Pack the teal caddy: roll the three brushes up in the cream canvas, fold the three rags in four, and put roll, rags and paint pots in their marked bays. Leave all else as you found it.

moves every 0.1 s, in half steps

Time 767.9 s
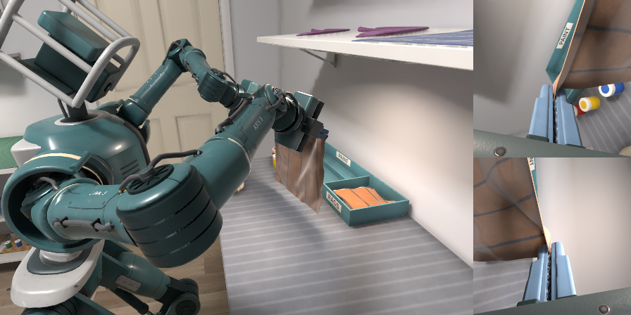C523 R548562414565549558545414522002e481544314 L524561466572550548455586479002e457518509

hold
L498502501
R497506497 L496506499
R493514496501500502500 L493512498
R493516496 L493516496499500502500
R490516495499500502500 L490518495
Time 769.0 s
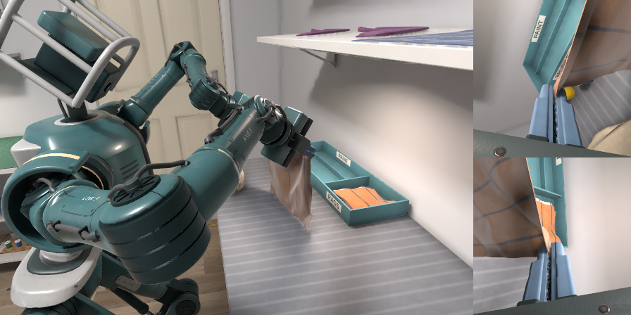C523 R538572409559559554555421527002e478545310 L515571461566560545445580474002e459520508

R463544480491500519500 L461542480491500519500
R461546480491500519500 L461544480491500519500
R461546480491500519500 L461546482491500519500
R459546481489500520500 L459546481491500519500
R459544481489500520500 L459544481489500520500
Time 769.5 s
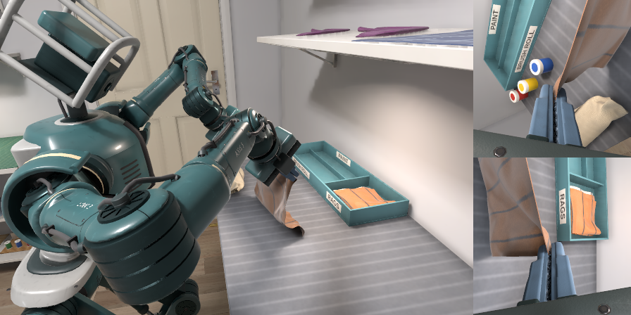C523 R529583405549572550567433532002e475547307 L505582457556573540433568469002e462523507

R463542482489500520500 L463542482490500522500
R466542485490500522500e497498497 L466542485490500522500
R468542484490500522500 L466542485490500522500
R466540485489500520500 L466540485490500522500
R466542485490500522500 L468540482489500520500e510516499
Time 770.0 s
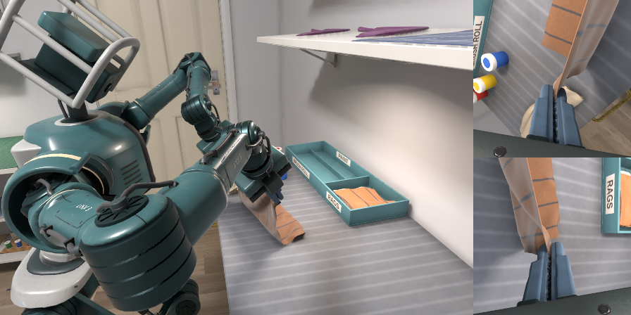C523 R518595399532585541579452538002e475548306 L494595451538587531421548463002e466529508

R466540485492500521500 L466540483491500519500
R466538485491498519500 L466540483492500521500
R468538484489498520500 L468536484489500520500
R480524489493500512500 L481522491493500512500
hold
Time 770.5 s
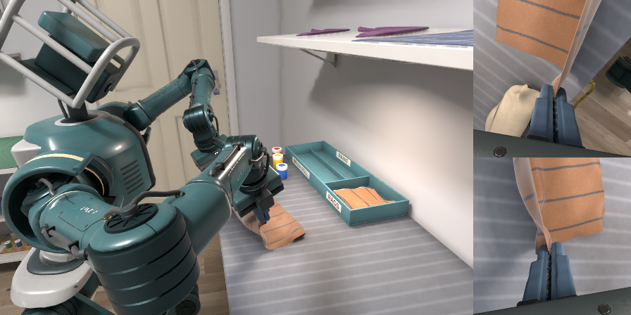C523 R510605396517592534586469541002e476550306 L486604448523594524414531459002e468534508

R500500500
hold
hold
L500500500
R510488505503500495500 L510488505503500495500
R529466514508500483500 L529468514508500483500
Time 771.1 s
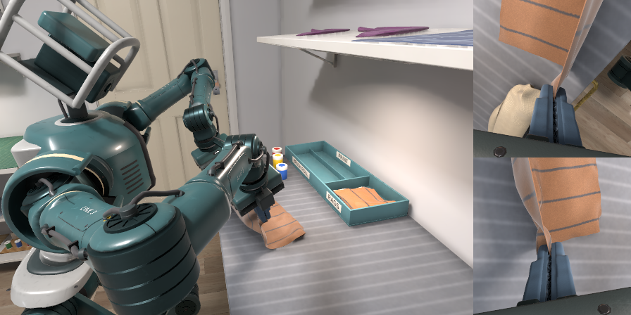C523 R511603396520591536585465541002e476550306 L487602448526593526415535460002e468534508

R541450519512500476500 L542452521512500476500
R544446520513500473500e496486499 L546446522513500473500
R546446522515500473500e496486499 L546446522514500471500
R546446522515500473500 L544446522514500471500
R544446520513500473500 L544448520513500473500
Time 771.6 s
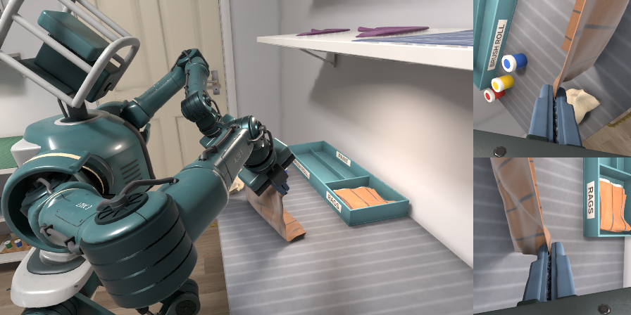C523 R524588402541578546573441535002e475547306 L500587454549580536427560466002e464526508

R544450520510500476500 L544450520510500478500
R544452520510500478500 L544454520509500481500
R544454520511500480500 L544454520509500481500e484480501
R541454519509502481500 L542454521511500480500
R541452519509502481500 L542452521511500480500
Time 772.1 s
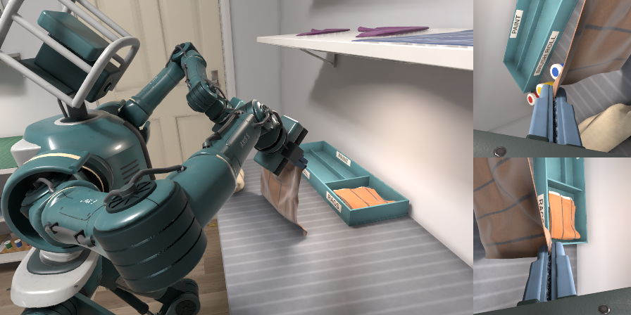C523 R535575408556564552560425529002e477545309 L512574460562566543440575472002e460521508

R544456520509500483500 L544456522509500481500
R546462522509500483500e511492517 L544462522508500483500
R546464522508500483500 L546466522506500486500
R546466522508500485500 L546466522506500486500
R539476518507500488500 L539476518506500486500
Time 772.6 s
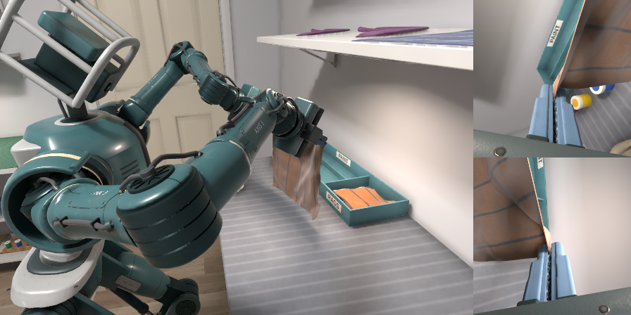C523 R548565414564552557548415523002e481544314 L524564466571553547452585477002e458520509

R522492510 L522492510
R510502505 L510504505
R507506504501500498500 L507508504501500498500
R504512501 L505512503
R498520499499500502500 L497518497499500502500
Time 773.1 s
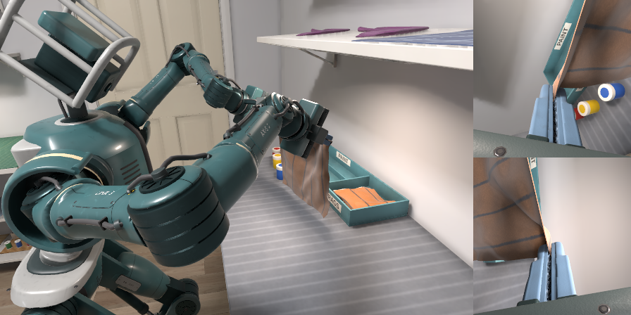C523 R551567415565549558546414522002e483545316 L527566467572550548454586479002e459521510

R493524496497500505500 L493524496497500505500e503502497
R493524496498500507500 L491526497498500507500
R488522495498500507500 L488522493498500507500
R483518491495500506500 L483518491496500507500
R478516488495500506500 L478514490495500506500
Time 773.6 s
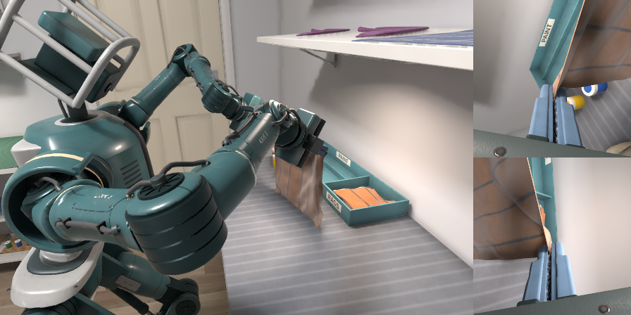C523 R548572414562554556550417524002e482546315 L524571466569556546449583476002e460522509

R478514488498500507500 L478512490497500505500
R473512487498500507500 L473512487498500507500
R466510485495500510500 L466510483497500509500
R461506482495500510500e483488484 L461506482495500512500
R459506481495500510500 L459506481495500512500
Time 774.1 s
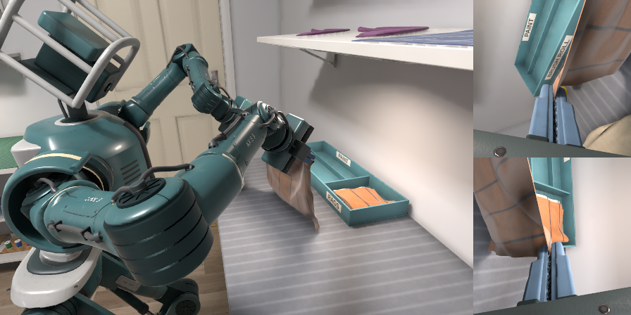C523 R539575410558561554556422527002e479546311 L515574462565562544443578474002e460522509

R459508481495500512500 L459506481495500510500
R459508481493500512500 L459506481495500510500
R459518481494500514500 L459518481494500514500e500496494
R459536481492500517500 L458538479491500519500e507504494
R458552479489500520500 L458552479490500522500
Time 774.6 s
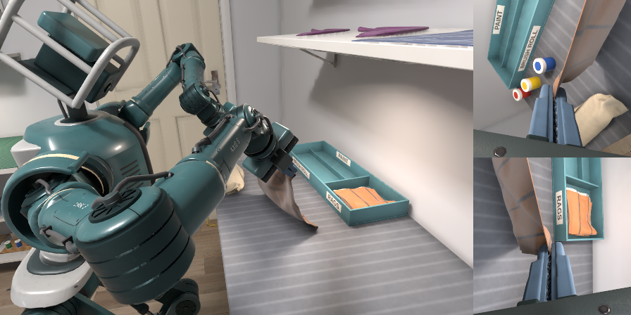C523 R527581404549572549567433532002e475546306 L503581456555574539433567469002e460521507

R458556479490500522500 L459556481490500522500
R461556480490500522500 L461554480490500522500
R464554484488498524500 L463552482488500522500
R468550484487498527500e506500507 L466550485488500524500
R469548486486500525500e506496505 L468550484489500526500
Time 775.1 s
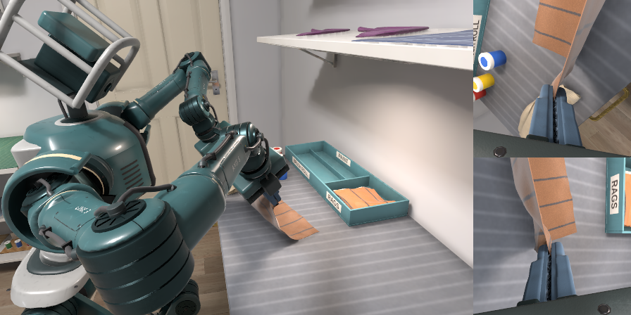C523 R516596399531586541580453538002e474548305 L492595451537587531420547463002e465528507

R468548484488500524500 L468548484487500527500
R466550485488500524500 L466548485486500525500
R476538488489500520500 L474538489491500519500
R488516495 L488518493
R498502499 L498502499499500502500
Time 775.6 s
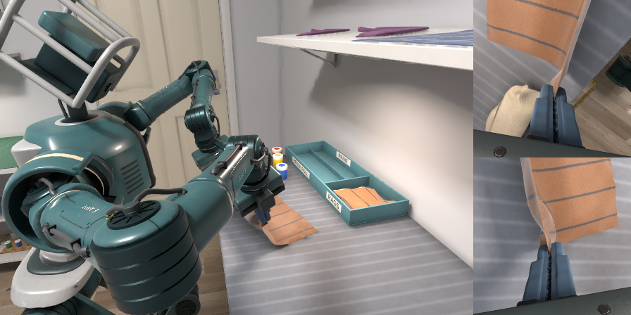C523 R510605396517593534586469541002e476549306 L486604448523594524414531460002e469535508

hold
L500500500
hold
R500500500
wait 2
R502500501501500502500 L502500501
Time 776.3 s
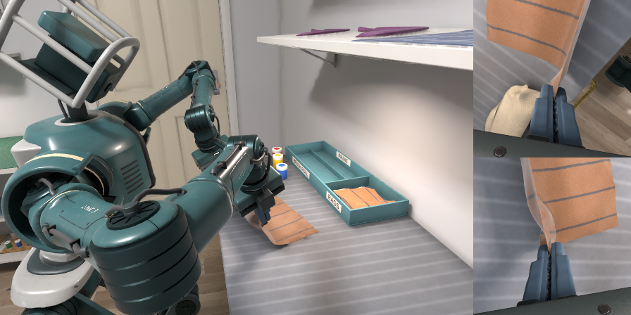C523 R510605396517592534586469541002e476549306 L486604448523594524414531460002e469535509

R512504507496500507500 L512504507496500507500
R522508512494500514500 L525508514494500514500
R527508513492500517500 L530510516492500517500
R529508512492500517500 L531508514492500515500
R527508513492500517500 L529506514492500515500
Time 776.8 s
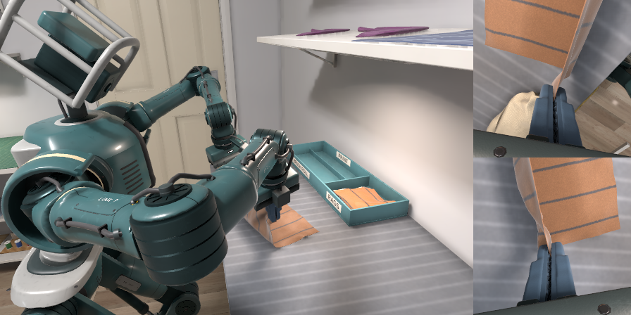C523 R517607399504596529589484543002e482549314 L493606451510598518411517458002e468540513

R527508513492500515500 L529508514492500515500e498514513
R526512511492500515500 L525514514492500517500
R524518512492500517500 L522518512492500517500
R522522512492500517500 L522520510492500517500
R522520510492500515500 L522520510492500515500
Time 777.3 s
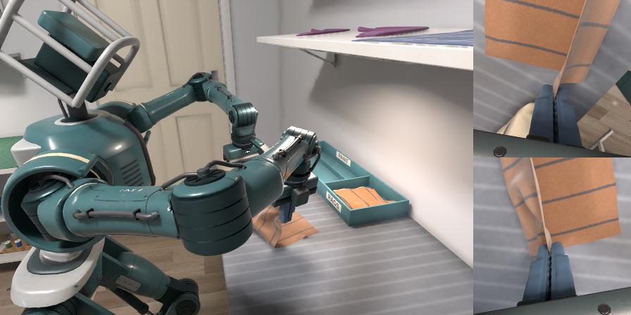C523 R523610402490597522590499543002e490551325 L499610454496599511409501458002e468546516

R521520508492500515500 L522520510492500515500
R520520511492500517500 L522520510492500515500
R519520509492500515500e517508545 L519520509494500514500
R517520508493500511500e514506540 L517520508495500512500
R517520508495500510500 L515520508495500512500
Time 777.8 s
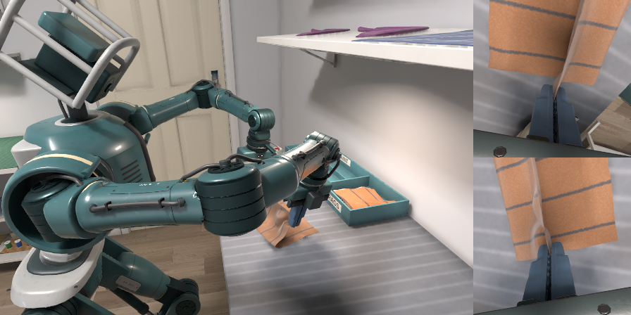C523 R529616405476596515589516543002e495554337 L505616457481598504411485458002e470552515

R517522508495500512500 L515520508495500512500
R517520508495500510500 L515520508495500510500
R515520508495500510500 L515520508497500509500
R512518507496500507500 L512518507496500507500
R510516505497500505500 L510516505497500505500
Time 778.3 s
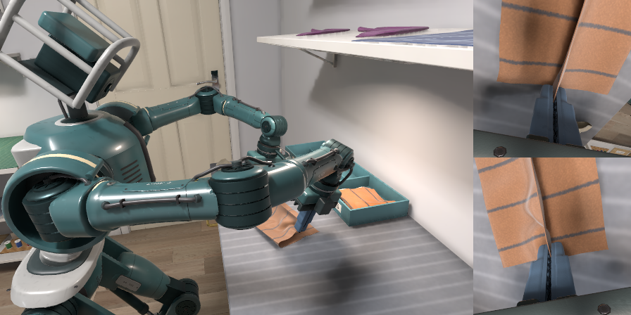C523 R533622406467594511587526542002e498559347 L509621459472596500412475459002e472557514

R509514503499500502500 L510514505499500504500
R507514504499500502500 L507514504499500504500
L504508501
L502502499
R500500500
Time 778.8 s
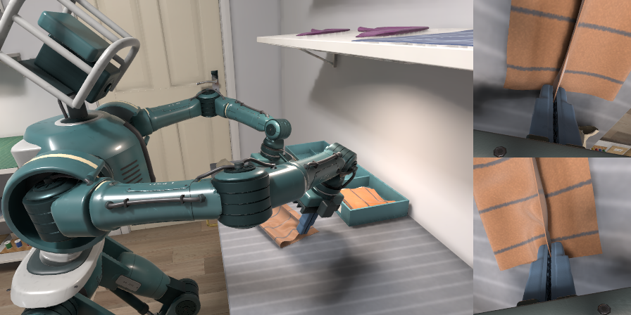C523 R534624407466593510587527542002e499561350 L511623459470595499413473459002e473559513

L500500500
R502500499
R504498501499500502500 L505498503499500502500
R505496503 L510496505
R507496504499500502500 L510496505499500502500
R507496504499500502500 L510496505
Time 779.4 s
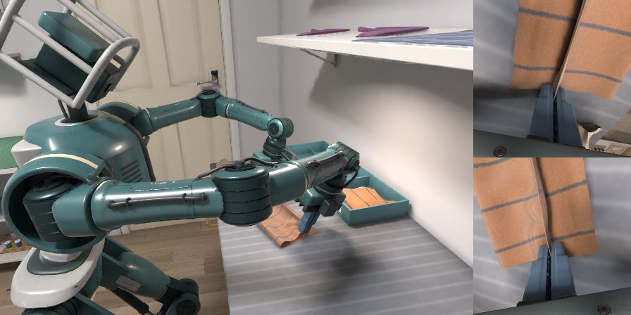C523 R535623408465593509586529541002e499561353 L512622460469595498413471459002e474559512

R506500505499500502500 L507500504499500502500
R507504502499500502500 L507504504e503498495
R507504502 L507504504
R505504503499500502514 L507504502501500502514
R504504501 L502504501
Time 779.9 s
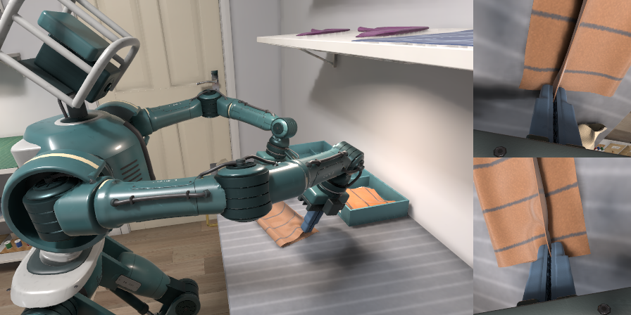C523 R537624408462592508586531541006e499563357 L514623461468595498414470460003e475559510

R502502501
hold
hold
hold
L500498500
R500498500
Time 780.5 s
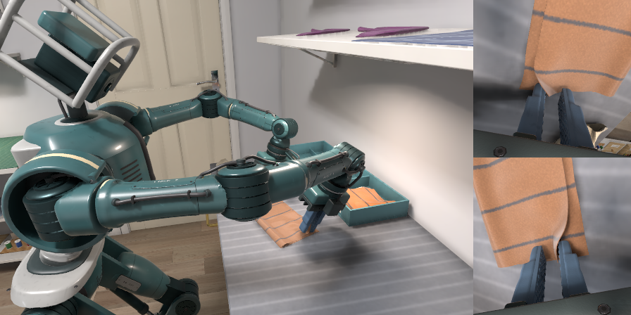C523 R537624409462592508586531541016e499563358 L514623461467594498414469460016e475560510

hold
hold
hold
R502488499501500498500 L502488501499500498500
R502478501 L502476501501500496500
R501474502503500495500 L502472499
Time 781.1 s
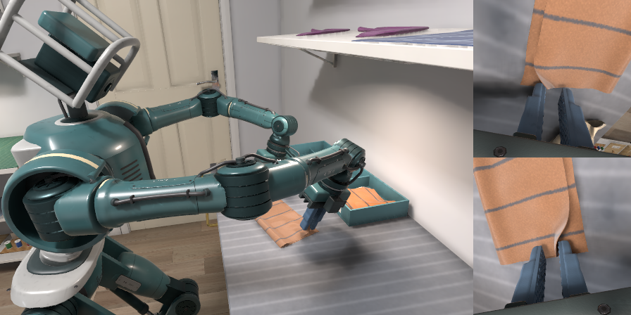C523 R537621409463593509586530541016e499561357 L515620461469595498413471459016e474558511

R501474502503500495507 L502474499503500495507
R500470500505500490500e496472474 L500472500505500490500
R498466499506500486509 L496468499506500486508
R495464497508500485500 L496464499508500485500
R495468497508500485500 L498468499508500485500
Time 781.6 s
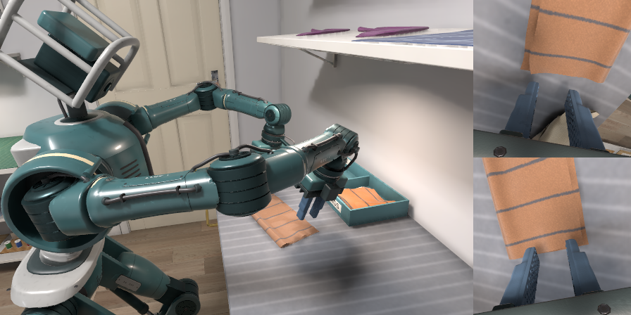C523 R537614409472595513588520542030e498555349 L514613461477597502411480459030e472552513

R498480499 L499482498
R500494500501500498500 L499494498
L500500500500500500500
hold
hold
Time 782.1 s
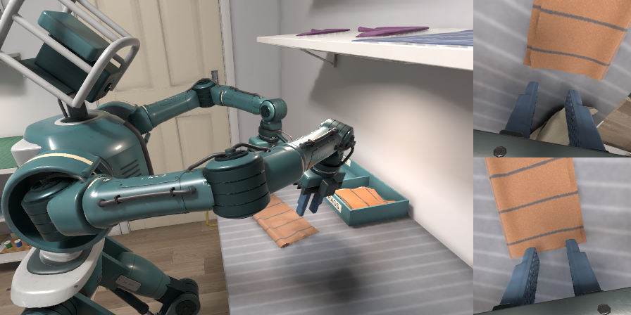C523 R537610408477596516589514543030e497553346 L514610461482598505410486458030e471551513

R490498501501514498504 L507500496493512498504e498496501
R482496503503528495508 L514498490488526493508
R480494502503532495500 L517496487487532491500
R480496504503532495504e488480468 L517498487485532492505
R480496504503534495500 L517498487486530494500
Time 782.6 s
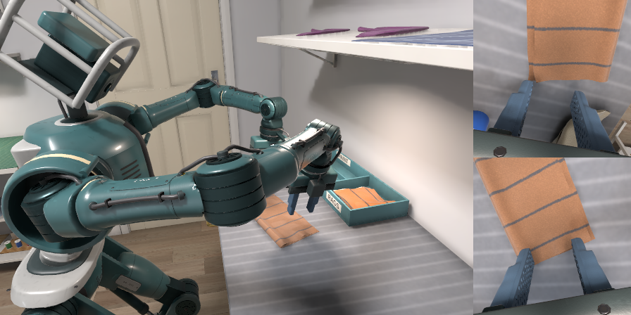C523 R533610409486597522597510522042e495550338 L517609458488599498403488480043e471551514

R480496504503534495504 L515496487486530494504
R480496502503532495500 L516496485485532492500
R480496502503532495505 L517498487487532491504
R480496502503532495500 L514498485487530491500
R482496501503532495504 L514496485485530492504
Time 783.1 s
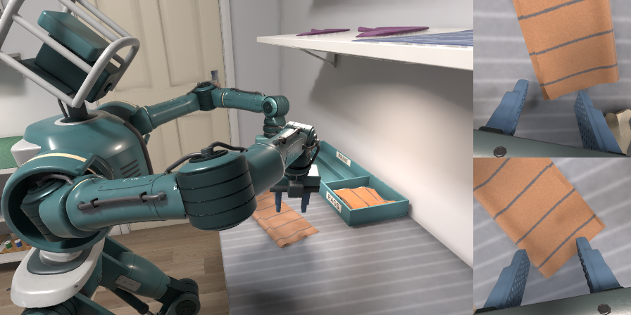C523 R527609410499596527599504491051e491546330 L522608454492599488401494511051e471554515

R480496504503532495500e485476484 L515496487486530494500
R480498504503532495503 L514498485486530494503
R481502508501532498500 L511504482489532497500e511508486
R482510516502532499504 L511512482492530502504
R483514520500530500500 L509516481493530506500
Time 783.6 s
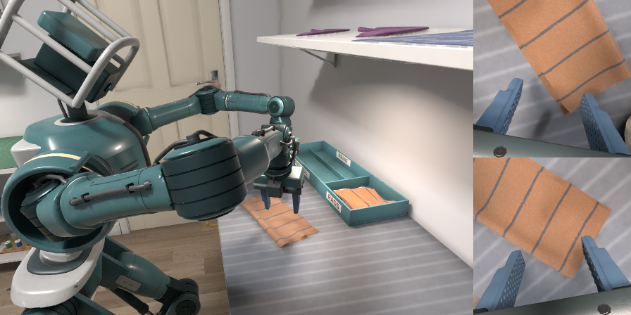C523 R522609412512596527592500461062e489541329 L525609450490597479408499540062e473558512

R483514520500530500503 L509514481493530506503
R481512520500530500500 L509512481493530506500
R481512520501530502504 L508514479493530506504
R483512520501530502500 L509516481493530504500
R483514520502530499503e503482530 L509514481495530504503
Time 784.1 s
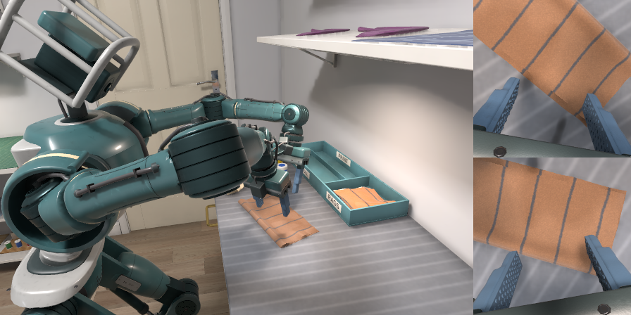C523 R517613418519596523577500436069e490538335 L528613444478595477424498565069e479563502

R481514520502530499500 L511512480495530506500
R480512518500530500503 L509514481493530506504
R482514518500532500500 L509516483493530506500
R482514518500532500504 L509514483493530504503
R480512518501530502500 L511514482493530504500
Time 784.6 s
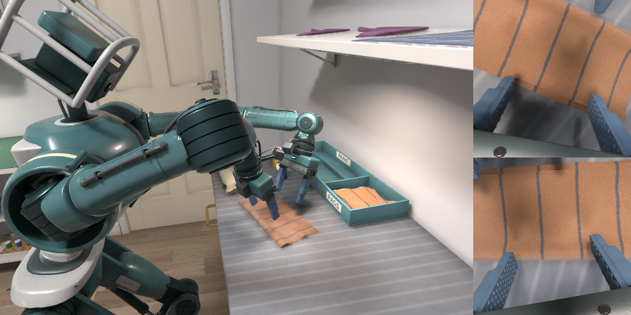C523 R513616422525595518557500418079e491534345 L530616440467592479443498582079e483566488

R482512518501528502500 L510514485495528504500
R489508512500518500500 L505508490499516502500
hold
L500500500500500500500
hold
L500502500
